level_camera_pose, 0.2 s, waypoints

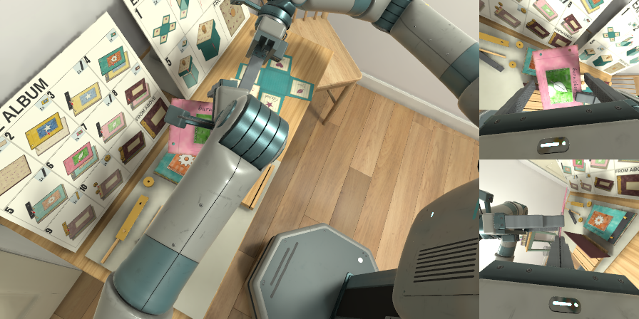R 60 510 353, -34 48 -81, 1 86 50, 1. L 13 527 308, -16 85 50, 2 -50 86, 128. Base. Camera 732, 12 90 42, 99 -13 0
R515627338466548419501586550001 L503632327484585550502450586128 B500500500

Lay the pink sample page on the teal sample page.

R515627338466548419501586550000 L503632327483585550503450587107
